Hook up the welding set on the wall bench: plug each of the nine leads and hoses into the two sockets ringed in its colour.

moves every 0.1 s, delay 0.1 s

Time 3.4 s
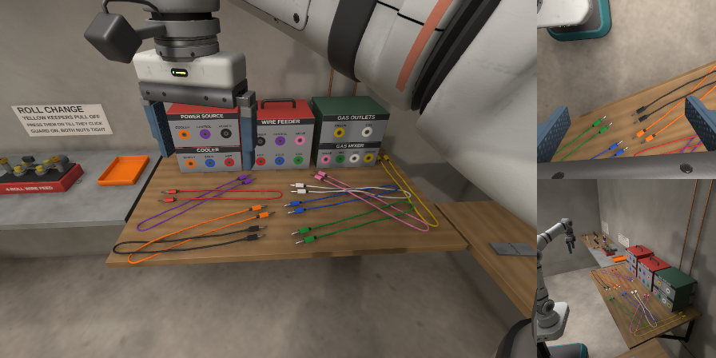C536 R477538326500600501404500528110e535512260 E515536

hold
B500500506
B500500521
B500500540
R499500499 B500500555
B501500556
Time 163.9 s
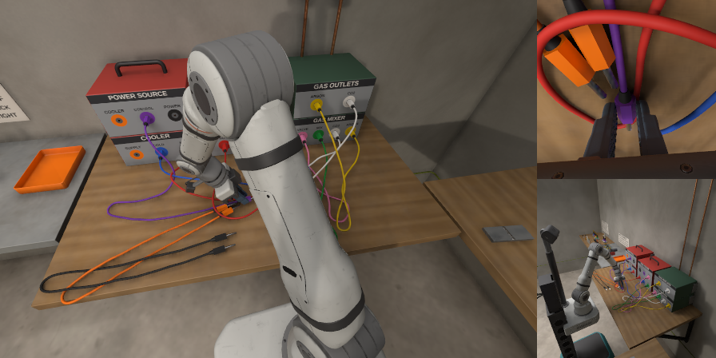C546 R480647377548587513476499597018e489526320 E485547

R475494494499494500500
R469491493500488500500
R470480495500480500500
R477469497500475501500
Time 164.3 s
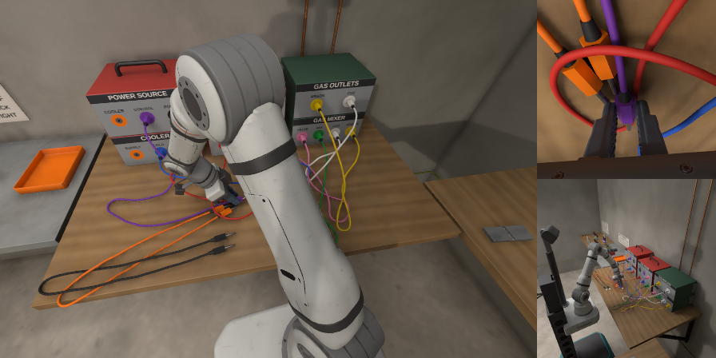C546 R470644375547586517466500594018e487525316 E485547

R487455500500472501500
R495446503500470501500
R503449513500470500500
R510459524500471500500
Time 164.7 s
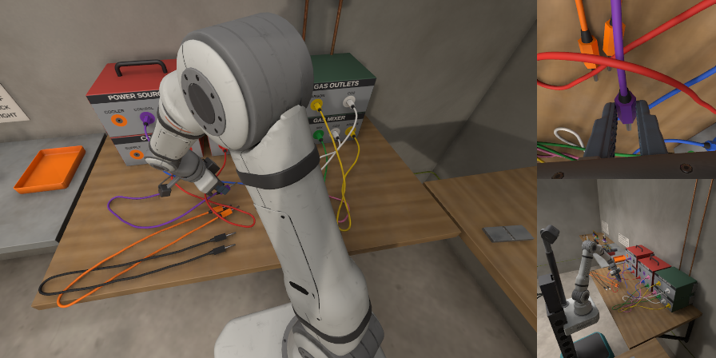C546 R465626376536587534432499573018e498515302 E485547

R516474538500471500500
R521483548500470500500
R525489554500470499500
R525490555500470500500
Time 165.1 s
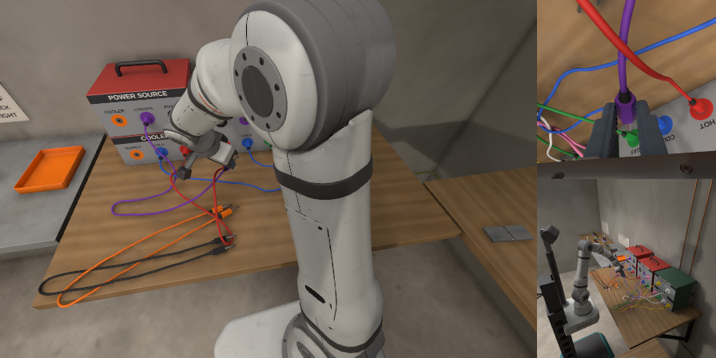C546 R473616391520587545408500540018e507513301 E485547

R523491553501471500500
R521492550501471500500
R514494546501474500500
R506496540500477500500
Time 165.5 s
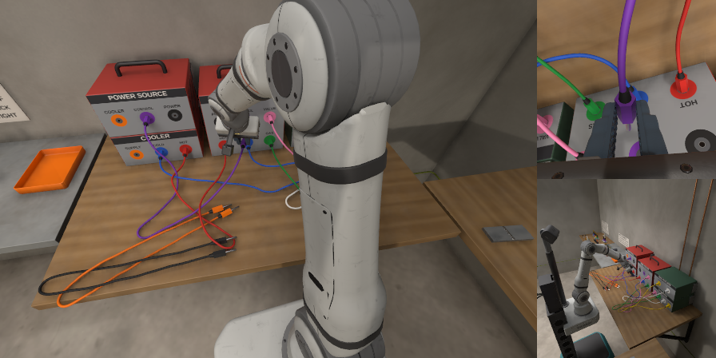C546 R482612412501587550400500502018e512514308 E485547

R500497530500485500500
R498499519500492499500
R498500509
R499500503501499500500
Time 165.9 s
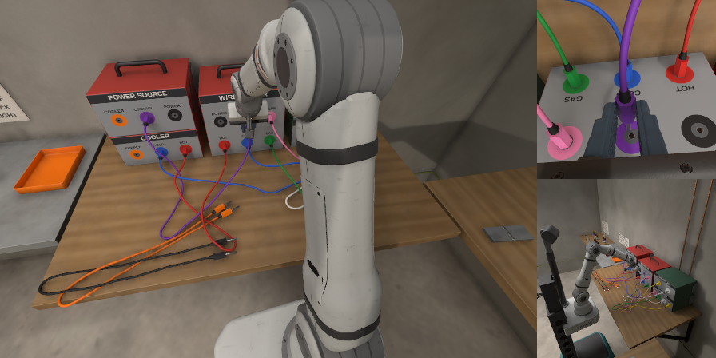C546 R483612423492587549401501484018e512517315 E485547

hold
hold
hold
R499499506
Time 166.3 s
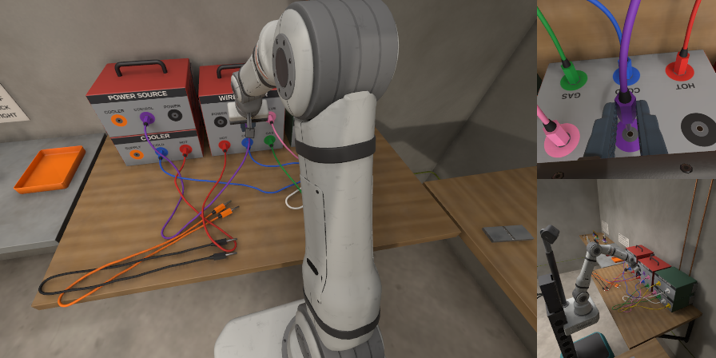C546 R483612423492587549401500483018e512517315 E485547

R498499513500499500500
R497500517
R497500517
R497499517
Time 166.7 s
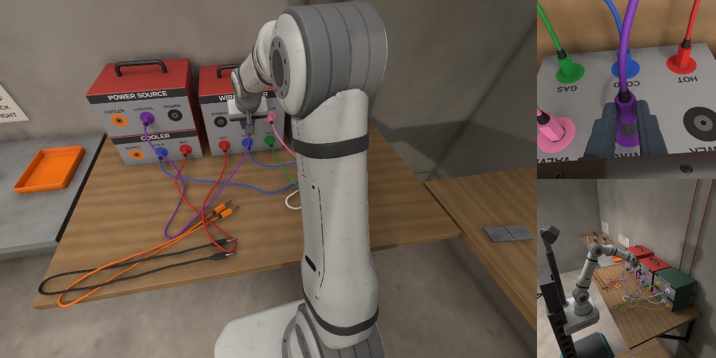C546 R482612429492587549402500483018e511519319 E485547

R497499518
R496499520
R497499521
R497500517502500500500
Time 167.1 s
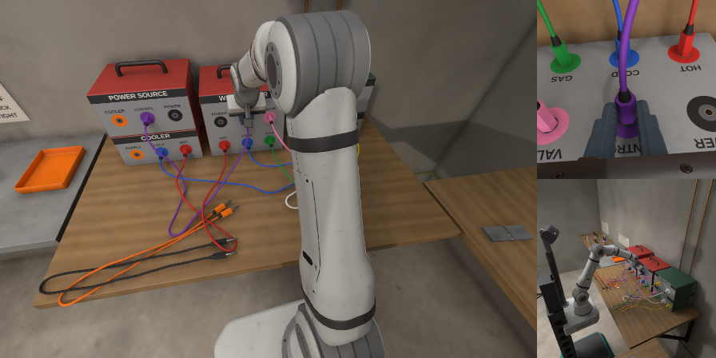C546 R481612434492588547402500483018e510522325 E485547

hold
hold
R500499506
R501499500
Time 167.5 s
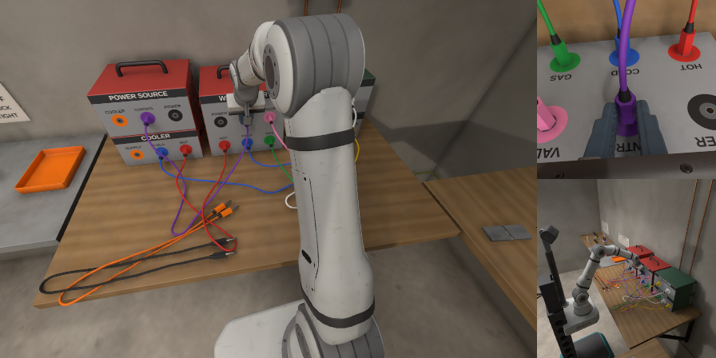C546 R481612434492588546401501483018e510522325 E485547

R501499498
hold
hold
R501500499500500500516
hold
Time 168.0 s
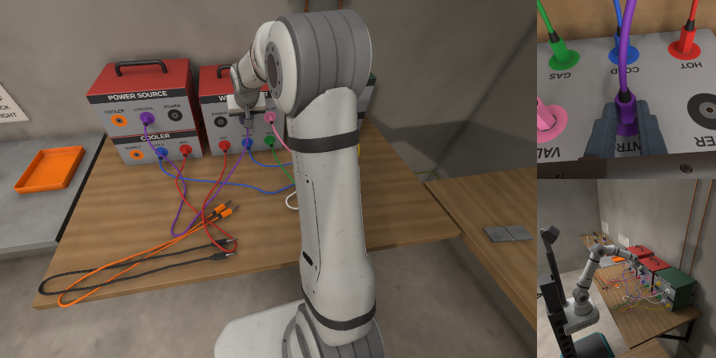C546 R481612433492587549402500483018e510521323 E485547

hold
R500499499
hold
hold
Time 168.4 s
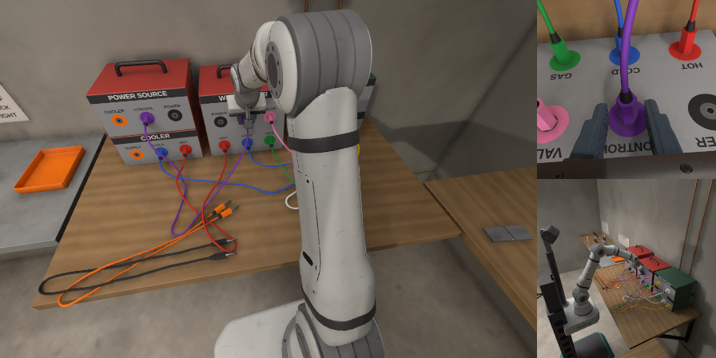C546 R481612433492587549402500483034e510521323 E485547

R500499499
R501493498500501500500
R501485494499503500500
R500478484498509500500
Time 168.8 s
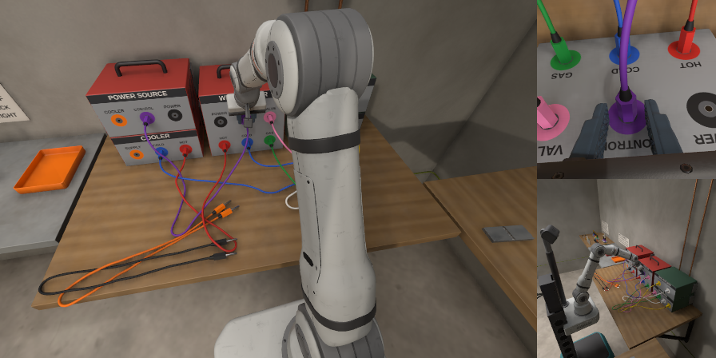C546 R482609432493587549401500484034e511520321 E485547

R497477472497517500524
R491486456496523499500
R486497444495526500500
R482505436495528500500
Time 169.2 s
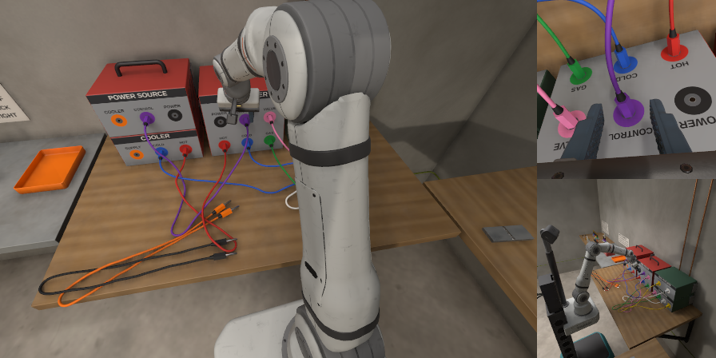C546 R478603417506589545401500512053e509516310 E485547

R481507433495529501500
R480509432495529502500
R479509432495529503500
R479509431495529503500
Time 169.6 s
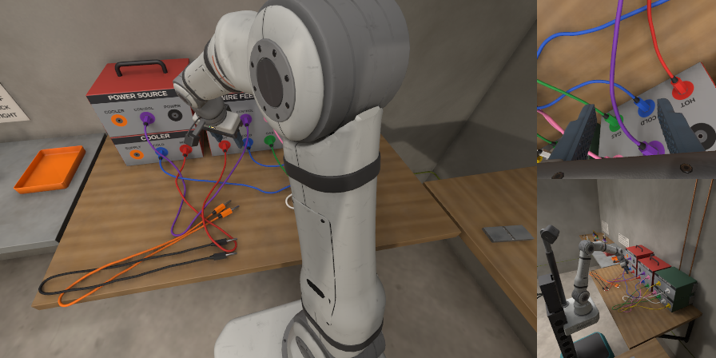C546 R469606390519592535413499549058e507513300 E485547

R479509431495528503500
R478509431495528503500
R478509431495529504500
R477509431496529504500
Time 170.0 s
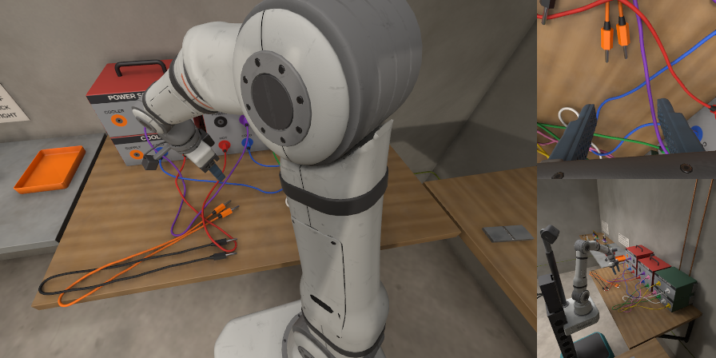C546 R459610360526595520443499582058e506511293 E485547

R477509431496529505500
R477509431497528505500
R478509435497526505500
R481507447498520504500
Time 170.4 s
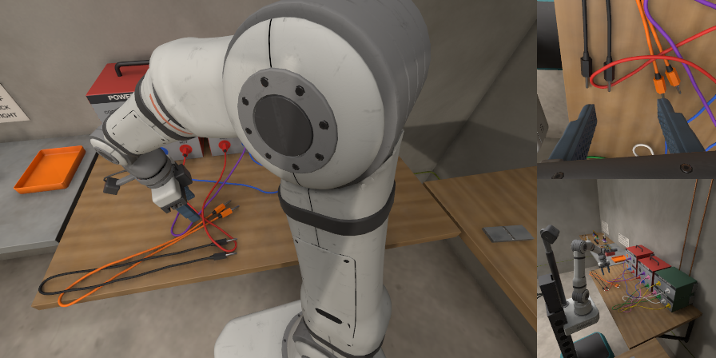C546 R451613337525596509472498596058e505511288 E485547

R486505463498514503500
R493503480
R497501493499503501500
hold
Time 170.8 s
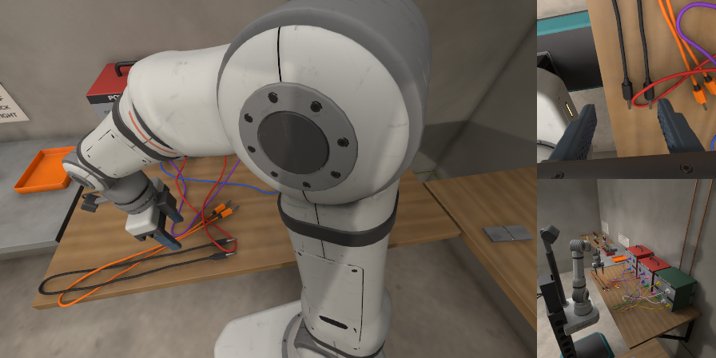C546 R447614327524597505485499599058e505511286 E485547

hold
hold
R503510500500500498470
R506521501500500496500
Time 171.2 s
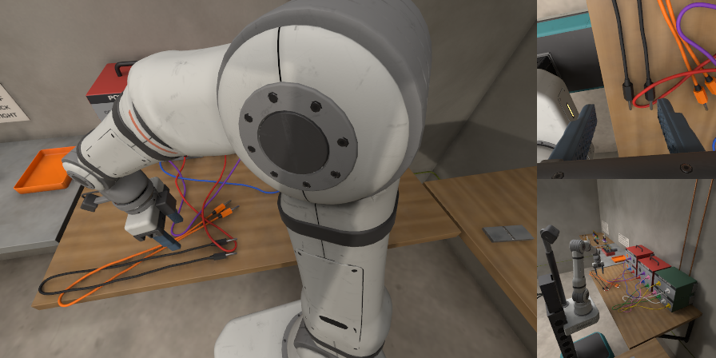C546 R447615327524597505485499599056e504511286 E485547

R509533502501499494500
R512538503501499492500
R514542502501500492500
R514542502502500492500
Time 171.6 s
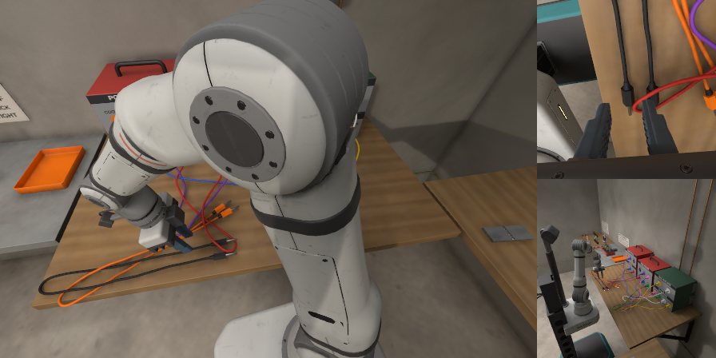C546 R452629328534594506484500599028e495514291 E485547

R514538502502500492500
R514533502502499492500
R514528503501499492500
R515522503501500492500
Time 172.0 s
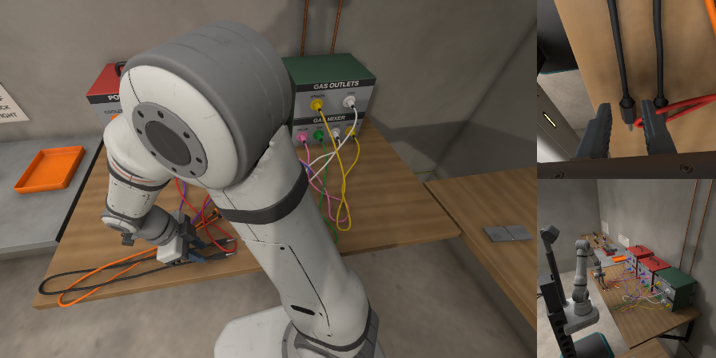C546 R458645328545589508483500599028e484519296 E485547

R515514503501500495500
R515508503501500497500
R513503502
R510501502
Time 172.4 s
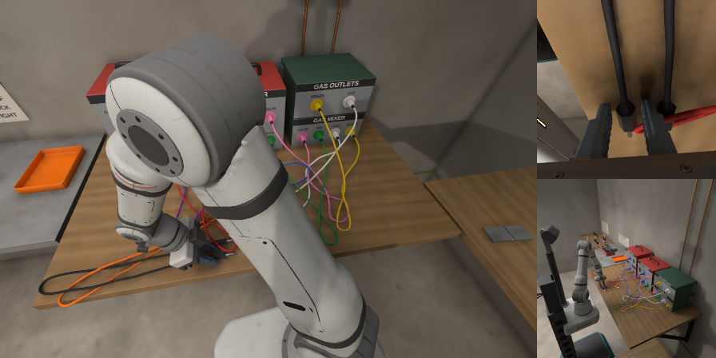C546 R463648329549587508483500599028e482520299 E485547

R506500501
hold
hold
hold
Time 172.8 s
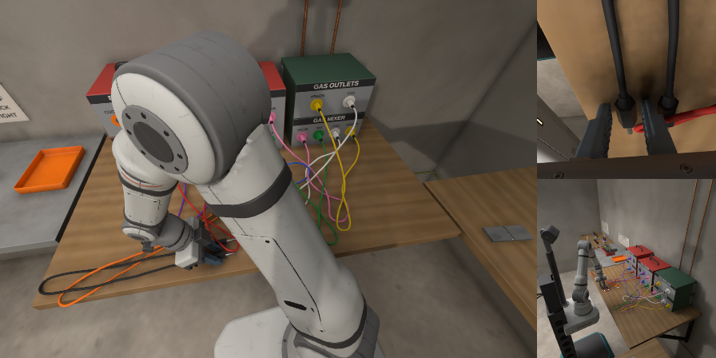C546 R465648330549587509483500599028e483520299 E485547

R500500500500500500472
hold
hold
hold
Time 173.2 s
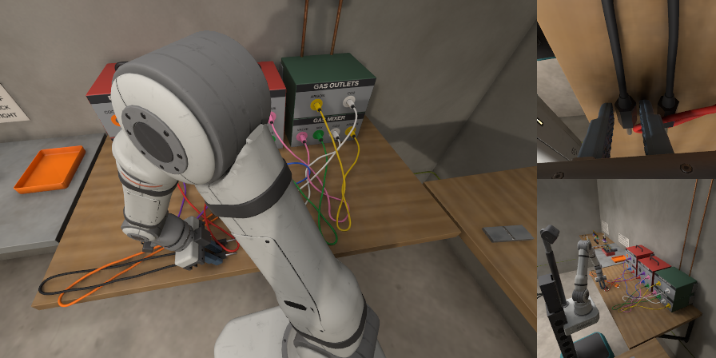C546 R465648330549587509483500599019e483520299 E485547

hold
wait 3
R498493500500499500500
R495485500500497500500
R493471500500490500500
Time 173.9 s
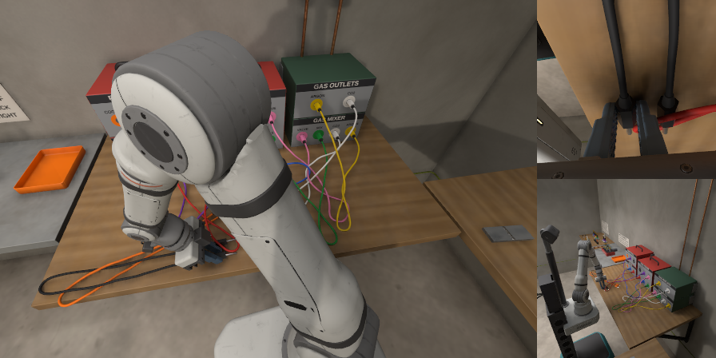C546 R464645330549587509482500598018e484519297 E485547

R492461504500482500500
R494458517500476500500
R498462534500473500500
R500472553500471500500
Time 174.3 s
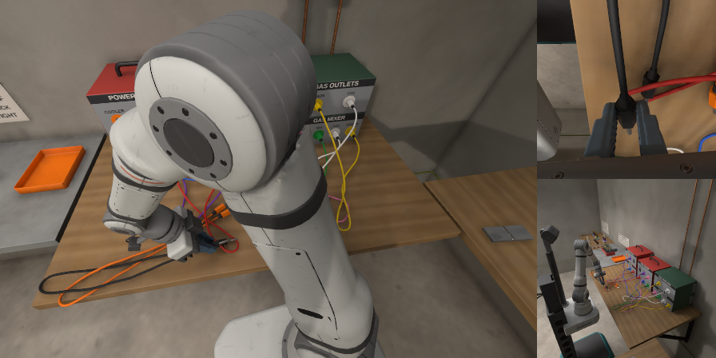C546 R461630336544587523454500589018e495514291 E485547

R501479564501470500500
R500484570501470500500
R499485572501470500500
R500486572501470500500
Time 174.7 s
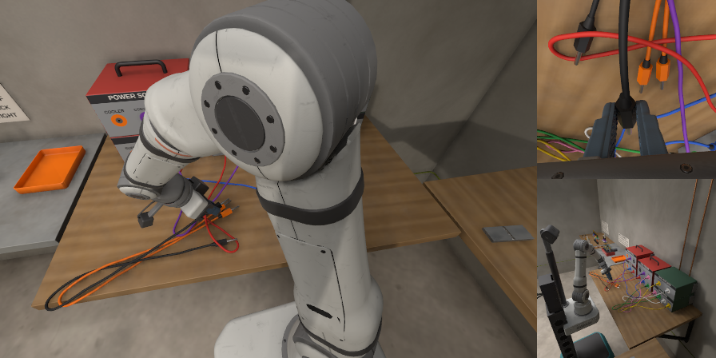C546 R462623359533587537426500567018e501513294 E485547

R500486571501470500500
R500485570501470500500
R499485570501470500500
R499486569501470500500
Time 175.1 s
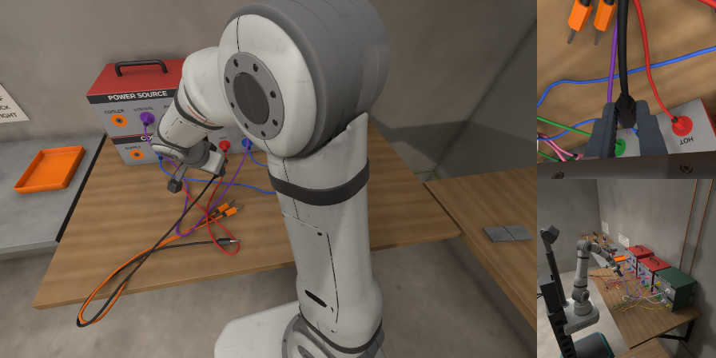C546 R463617387516587547405500531018e504514301 E485547

R498487566501471500500
R497490558501473501500
R495494548501477501500
R495497533501485500500
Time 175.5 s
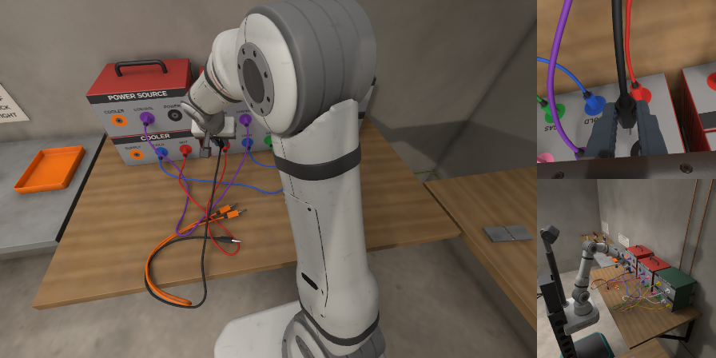C546 R463613412497586550400500493018e505517312 E485547

R496499521500493500500
R498499509500498500500
hold
R500500500
